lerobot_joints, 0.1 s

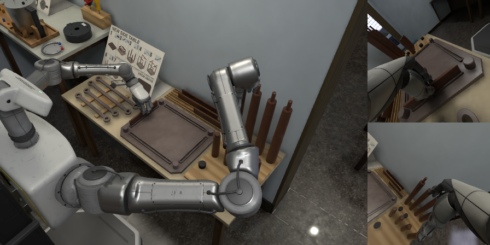R joints 75 81 -47 110 85 -77 36, 654 -347 451, 0 0 -100, 97 23 0, 104, tips 9 -10 133, 25 112 135, 7 113 135, -11 113 131. L joints 56 50 -60 85 110 -59 -66, 648 178 59, 3 -10 -99, 11 99 -9, 2, tips 17 -40 134, 24 -59 135, 6 -58 135, -11 -58 130. Torso joints 514. Base. Camera -103 -698 1218, 52 42 -74, 63 -78 0
{"right_j1.pos": 74.9, "right_j2.pos": 80.8, "right_j3.pos": -46.9, "right_j4.pos": 109.8, "right_j5.pos": 84.8, "right_j6.pos": -76.9, "right_j7.pos": 35.7, "right_grip.pos": 100, "right_thumb_x.pos": 8.8, "right_thumb_y.pos": -10.0, "right_thumb_z.pos": 133.1, "right_index_x.pos": 24.9, "right_index_y.pos": 112.2, "right_index_z.pos": 134.9, "right_middle_x.pos": 6.5, "right_middle_y.pos": 112.7, "right_middle_z.pos": 135.3, "right_ring_x.pos": -11.4, "right_ring_y.pos": 113.1, "right_ring_z.pos": 131.3, "left_j1.pos": 55.6, "left_j2.pos": 50.2, "left_j3.pos": -60.3, "left_j4.pos": 85.5, "left_j5.pos": 110.2, "left_j6.pos": -59.5, "left_j7.pos": -65.7, "left_grip.pos": 2, "left_thumb_x.pos": 16.8, "left_thumb_y.pos": -39.8, "left_thumb_z.pos": 133.7, "left_index_x.pos": 23.9, "left_index_y.pos": -58.8, "left_index_z.pos": 135.1, "left_middle_x.pos": 6.3, "left_middle_y.pos": -58.0, "left_middle_z.pos": 134.9, "left_ring_x.pos": -11.3, "left_ring_y.pos": -58.1, "left_ring_z.pos": 130.3, "t1.pos": 514.2, "forward.pos": 0.0, "left.pos": 0.0, "turn_left.pos": 0.0}

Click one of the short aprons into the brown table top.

{"right_j1.pos": 74.9, "right_j2.pos": 80.7, "right_j3.pos": -47.0, "right_j4.pos": 109.6, "right_j5.pos": 84.8, "right_j6.pos": -76.9, "right_j7.pos": 35.7, "right_grip.pos": 100, "right_thumb_x.pos": 8.8, "right_thumb_y.pos": -9.9, "right_thumb_z.pos": 133.1, "right_index_x.pos": 24.9, "right_index_y.pos": 112.2, "right_index_z.pos": 134.9, "right_middle_x.pos": 6.5, "right_middle_y.pos": 112.7, "right_middle_z.pos": 135.4, "right_ring_x.pos": -11.4, "right_ring_y.pos": 113.0, "right_ring_z.pos": 131.4, "left_j1.pos": 55.7, "left_j2.pos": 48.4, "left_j3.pos": -60.4, "left_j4.pos": 82.0, "left_j5.pos": 110.9, "left_j6.pos": -61.1, "left_j7.pos": -67.0, "left_grip.pos": 0, "left_thumb_x.pos": 15.8, "left_thumb_y.pos": -62.8, "left_thumb_z.pos": 124.7, "left_index_x.pos": 21.9, "left_index_y.pos": -44.6, "left_index_z.pos": 129.1, "left_middle_x.pos": 6.0, "left_middle_y.pos": -50.1, "left_middle_z.pos": 130.2, "left_ring_x.pos": -11.3, "left_ring_y.pos": -56.6, "left_ring_z.pos": 129.7, "t1.pos": 514.1, "forward.pos": 0.0, "left.pos": 0.0, "turn_left.pos": 0.0}
